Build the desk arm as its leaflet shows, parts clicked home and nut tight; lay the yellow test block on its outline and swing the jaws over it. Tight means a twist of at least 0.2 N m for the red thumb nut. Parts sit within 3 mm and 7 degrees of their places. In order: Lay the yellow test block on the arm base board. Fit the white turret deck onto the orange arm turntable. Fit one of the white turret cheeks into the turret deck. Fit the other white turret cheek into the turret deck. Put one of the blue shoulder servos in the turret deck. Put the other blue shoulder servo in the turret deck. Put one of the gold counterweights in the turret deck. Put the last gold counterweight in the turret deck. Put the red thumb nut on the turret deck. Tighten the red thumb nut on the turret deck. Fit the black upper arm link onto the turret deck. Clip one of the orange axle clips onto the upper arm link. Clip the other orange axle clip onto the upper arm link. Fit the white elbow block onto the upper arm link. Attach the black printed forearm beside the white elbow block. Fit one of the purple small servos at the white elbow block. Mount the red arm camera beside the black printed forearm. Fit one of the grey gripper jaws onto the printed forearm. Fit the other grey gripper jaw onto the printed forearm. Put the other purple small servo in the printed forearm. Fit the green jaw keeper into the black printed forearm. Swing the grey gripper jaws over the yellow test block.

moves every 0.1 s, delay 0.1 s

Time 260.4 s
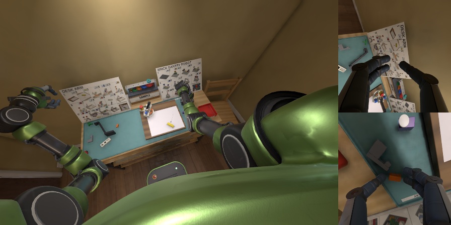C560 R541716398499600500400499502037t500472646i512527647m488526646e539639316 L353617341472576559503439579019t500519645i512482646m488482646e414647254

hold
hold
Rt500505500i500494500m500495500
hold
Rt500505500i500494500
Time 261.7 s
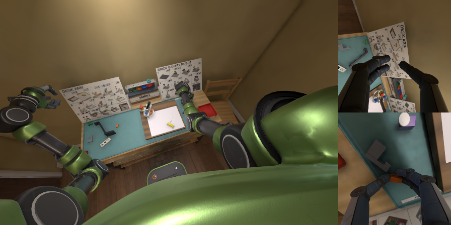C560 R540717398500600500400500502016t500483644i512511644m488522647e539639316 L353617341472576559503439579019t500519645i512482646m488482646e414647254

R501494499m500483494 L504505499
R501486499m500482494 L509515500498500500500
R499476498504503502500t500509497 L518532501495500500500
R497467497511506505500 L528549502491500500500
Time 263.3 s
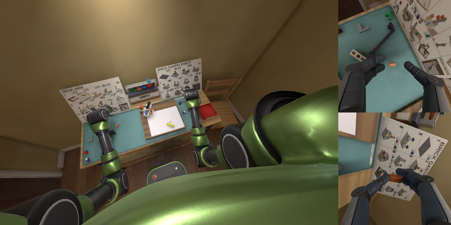C560 R527673396476550583453419535017t500482645i512511645m488521647e547655273 L390685345459590511524498597040t500529645i512472647m488472647e439654243

R458477490502536544500 L517555501491507507500
R455483489497536544500t500506498i500499500 L505544500495505504500
R453487489492535544500t500507498m500490497 L498531500
R451490489487535543500
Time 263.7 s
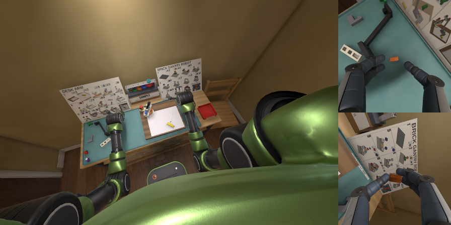C560 R515665393491537593509408537018t500481645i512511645m488521646e547656270 L397704346451587504531513594041t500530645i512472647m488472647e440655243

R450492489481534541500 L498507499
R449493490476533539500t500506498m500491497
R448493490470532537500t500505499
R447492490466531534500i500501500
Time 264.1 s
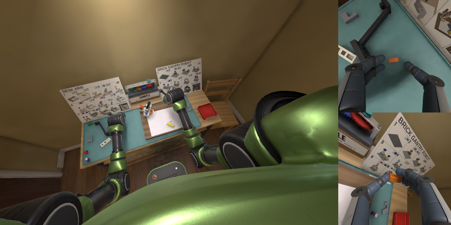C560 R500663390506551586561430537017t500482645i512510645m488521647e542655277 L396708346450587504532514594041t500530645i512472647m488472647e440654243

R444491490462530530500t500504499m500492498
R442491490458528526500
R437491490454526522500t500504499i500501500m500493498
R432492489451525517500
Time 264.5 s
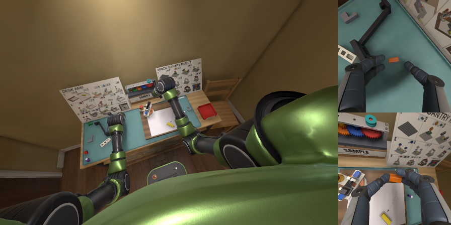C560 R481661387507585552592474530018t500481645i512511645m488521647e530647298 L396708346450587505532514594041t500530645i512472647m488472647e440654243

R434502489454521512500t500503499
R442521490461516508500m500492498
R459537492472511504500t500504499
R477545495
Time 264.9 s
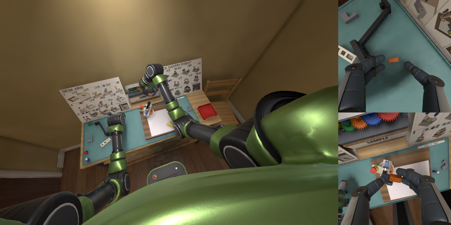C560 R461664383502600507599497515018t500481646i512512645m488520647e519637312 L396709345450587505532514594041t500530645i512472647m488472647e441654242

R490545496492503501500t500505498
R498543498
R500540498
R501537499m500491497
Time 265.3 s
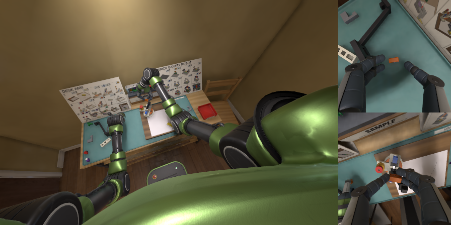C560 R457676382501600496599499511018t500481645i512512645m488520647e519636313 L396708345450587505532514594041t500530645i512472647m488472647e441654242

R501529499501500501500t500506499i500499500m500490497
R501518499t500507498i500498499
hold
Rt500506498i500499500m500491497
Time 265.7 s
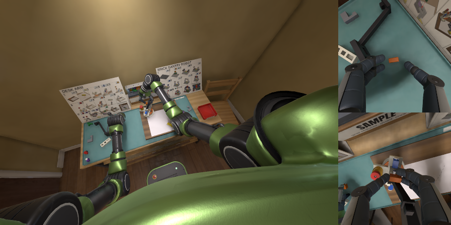C560 R457687382500600496599500511017t500482645i512511644m488520647e520637312 L396709345450587505532514594041t500530645i512472647m488472647e441654243

Rt500505498
Rt500505499i500501501
Rt500504499m500492498
R500501499
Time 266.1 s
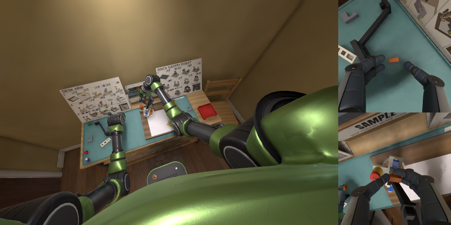C560 R457687382500600497599500511017t500481645i512511645m488520647e520637312 L396708346450587505532514594041t500530645i512472647m488472647e441654243

R499502498501499500500t500504499i500502500m500493498
R498504498501498501500t500503499m500494498
R498505498
R499506499
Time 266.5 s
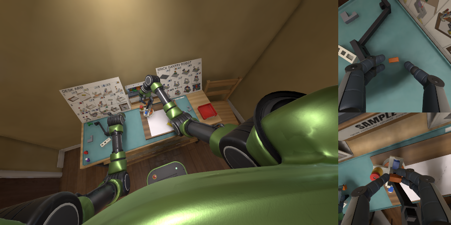C560 R456688382500600497599501512019t500481646i512512645m488520647e520637311 L396708345450587505532514594041t500530645i512472647m488472647e441654243

R500506499t500505498i500499500m500492498
R501505499500500500500t500507498
R501505499i500498500m500491498
R501505499m500490497
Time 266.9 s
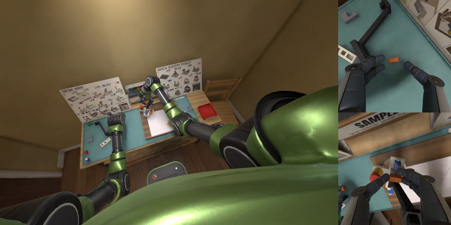C560 R456690381499600497599501513018t500482645i512512645m488521647e520637311 L396708345450587505532514594041t500530645i512472647m488472647e441654243

R501506499m500491498
R501505499t500504499i500501500m500492498
Rt500503499m500493498
R501504499t500502499i500502500m500494498
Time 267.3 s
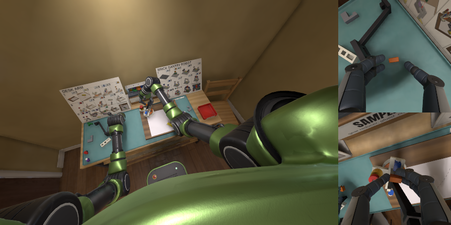C560 R456691382499600498599501513017t500482645i512511645m488521647e519637312 L396708346450587505532514594041t500530645i512472647m488472647e441654243

Ri500502501
Rt500504499i500500501m500492498
Rt500508498i500497499m500490497
Rt500510497i500495498m500488497
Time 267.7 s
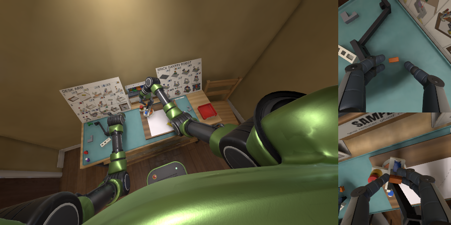C560 R456692382500600497599501513019t500481645i512513646m488520646e519637312 L396709346450587505532514594041t500530645i512472647m488472647e440654243

R501499499
hold
hold
hold
R501499499
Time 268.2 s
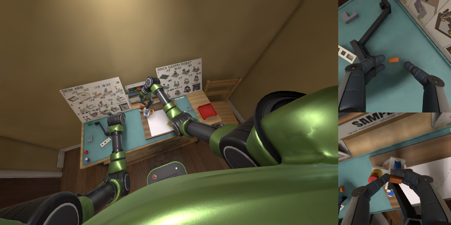C560 R456691382500600497599501513015t500482645i512508644m488520647e520637311 L396708346450587505532514594041t500530645i512472647m488472647e441654243

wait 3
Rt500506498m500491497 L504491498
Rt500502499m500497499 L506485498
Rt500499500i500501500m500501500 L503492498
R501498499t500498500i500503500m500502500 L498504499
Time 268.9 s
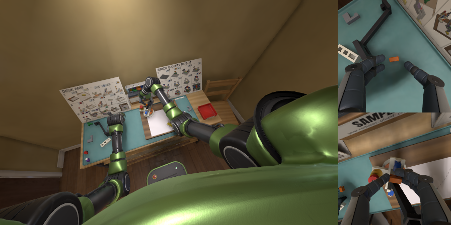C560 R456691382500600497599501513017t500481645i512508644m488521647e520637311 L397706345450587505532513594041t500530645i512472647m488472647e441655242

R501492499t500497500i500504500m500503500 L496510499
R501484499t500496500i500506501m500505500
R501475500t500494500i500512502
R501468500t500496500i500512502m500501500
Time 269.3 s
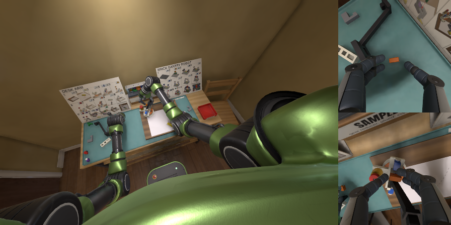C560 R456689381500600497599501513025t500477645i512513644m488525647e520637311 L396708345450587504532514594041t500530645i512472647m488472647e441654242

R501461500
R501455500t500499500i500505501
R503446500
R508440501501501500500
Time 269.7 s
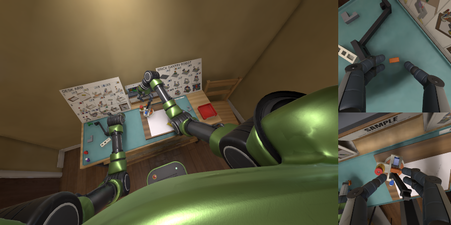C560 R456675382499600498599501513034t500474645i512524646m488525647e519636313 L396708345450587505532514594041t500530645i512472647m488472647e441655242

R529443504503505502500i500501500
R553452506505509503500
R574462508508512504500
R584468509510514505500
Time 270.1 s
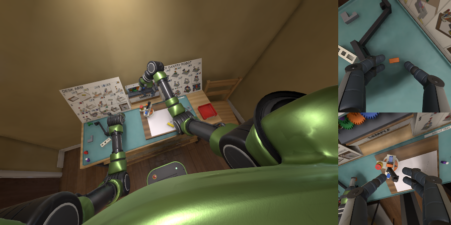C560 R466660383497600501600503507034t500474645i512525646m488525647e522637313 L396709345450587505532514594041t500530645i512472647m488472647e441654242

R588472509511516505500
R589473509512517505500
R588474509513518504500
R588474509514519503500
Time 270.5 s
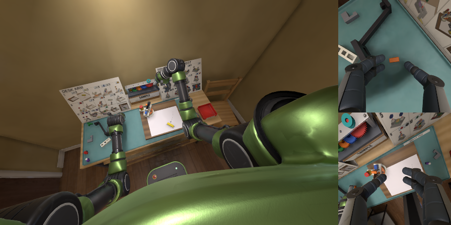C560 R495650388492598516599510489034t500474645i512525646m488525647e536645307 L396708345450587505532514594041t500530645i512472647m488472647e440655242

R587474509515520502500
R587474509516521502500
R587474509517522501500
R587474509517522500500
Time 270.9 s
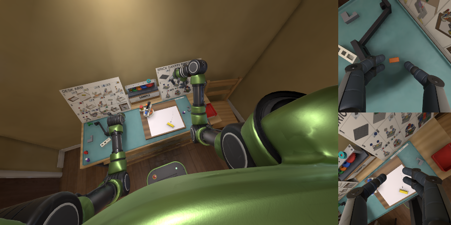C560 R518644391494595531595515472034t500474645i512525646m488525647e544647303 L396708345450587505532514594041t500530645i512472647m488472647e440655242

R587474509517521499500
R587473509516521498500
R586474510516520497500
R586473510515520496500
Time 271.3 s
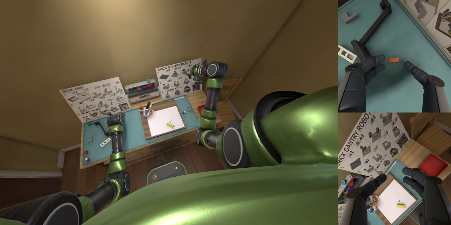C560 R545635395503588548587522455034t500474645i512525646m488525647e551649298 L396708345450587505532514594041t500530645i512472647m488472647e440654243

R586474510515519496500
R586473510514518495500
R585474509513517495500
R582475509511515495500
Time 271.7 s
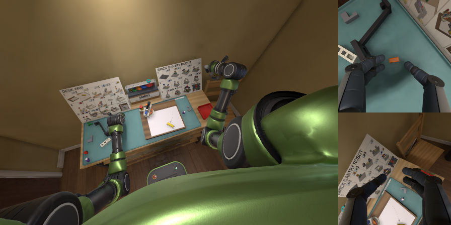C560 R576626399518578560576527441034t500474645i512525646m488525647e560649298 L396708345450587505532514594041t500530645i512472647m488472647e440654243

R569479507508512496500
R553483506506509497500
R533489503
hold
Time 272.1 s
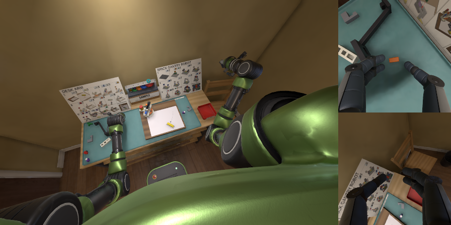C560 R594621402528573563570529435034t500474645i512525646m488525647e566647300 L396708345450587505532514594041t500530645i512472647m488472647e440654243

hold
hold
hold
hold
hold
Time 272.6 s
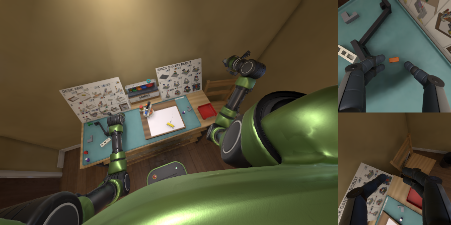C560 R596620402529572563570529435034t500474645i512525646m488525647e566646301 L396708345450587505532514594041t500530645i512472647m488472647e440654243

L499500499
R498498498 L498500499
hold
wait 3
L498504499
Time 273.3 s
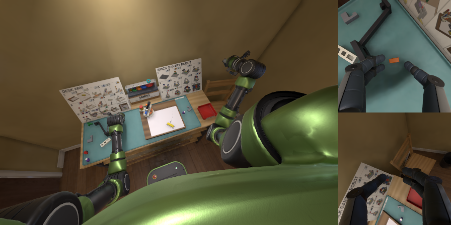C560 R596620402529572563570529435034t500474645i512525646m488525647e566647301 L395709345450587505532514594041t500530645i512472647m488472647e440654243

L496509498t500496499i500504499m500503499
L493515498t500498500i500502500m500502500
L491518498t500495499i500504499m500504499
L491518499t500501500i500499500m500499500
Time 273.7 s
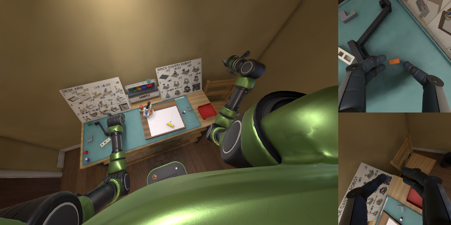C560 R596620402529572563570529435034t500474645i512525646m488525647e566647301 L394711345450587504532514594036t500527645i512474646m488473646e440654243

L492515499t500501501m500499501
L495510499t500502501i500499501m500499501
L497505499
hold
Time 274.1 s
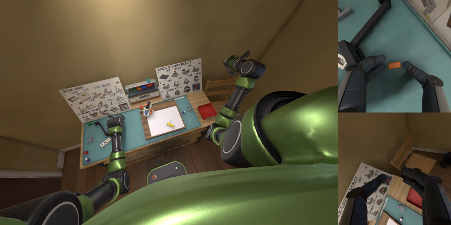C560 R596620402529572563570529435034t500474645i512525646m488525647e566647301 L392716345450587505532514594037t500527645i512473646m488473647e439654244

hold
hold
Lt500496500i500505500m500505500
Lt500495500i500506500
Lm500505500
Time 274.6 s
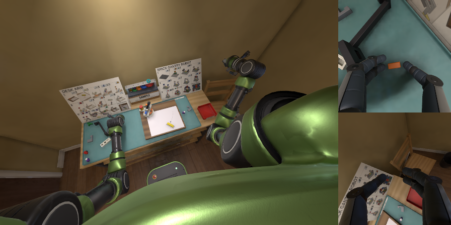C560 R596620402528572563570529435034t500474645i512525646m488525647e566647301 L392716346450587505532513594035t500527645i512474647m488474647e439654244

Lt500495500i500506500m500505500
Lt500495500m500505500
Lt500495500
Lt500496499i500503499m500504499
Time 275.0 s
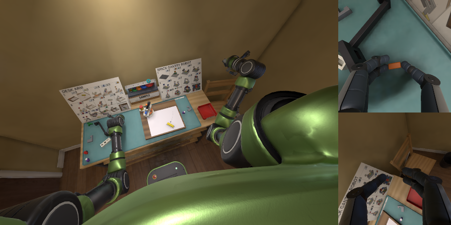C560 R596620402529572563570529435034t500474645i512525646m488525647e566647301 L392716345450587505532513594024t500522646i512481647m488480647e439654244

Lt500490496i500507497m500508497
Lt500486494i500510496m500512495
Lt500488495
Lm500513495
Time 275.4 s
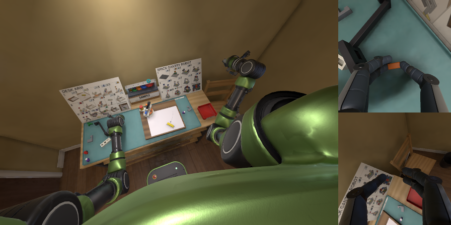C560 R596620402529572563570529435034t500474645i512525646m488525647e566647301 L392716345450587505532514594016t500518644i512490644m488480647e439654244

Lt500494499i500499501m500511497
Lt500499500i500495502m500508498
Lt500498500
hold
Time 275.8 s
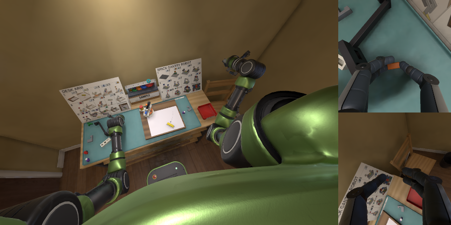C560 R596620402529572563570529435034t500474645i512525646m488525647e566647301 L392716345450587504532514594016t500519644i512490644m488480647e439654244

L500498499t500495499i500499500m500509498
L500491499
L500482499
L500473499500501500500
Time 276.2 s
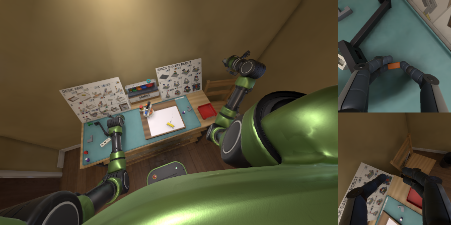C560 R596620402529572563570529435034t500474645i512525646m488525647e566647301 L392716345450587504532514594018t500519645i512487645m488480647e439654244

L503466501499502500500
L515460505497508499500
L531455511495516498500
L547451517493527497500m500508498
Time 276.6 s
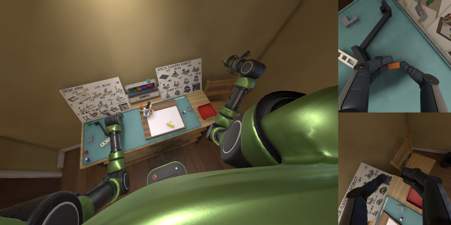C560 R596620402529572563570529435034t500474645i512525646m488525647e566647301 L394705346451587505536515592018t500519645i512488645m488480647e439654244

L559449522492536496500i500501500m500508497
L565450523492545496500t500494498i500502500m500510497
L566451523493551496500t500492498
L564453523496554496500t500491497i500503499m500511496
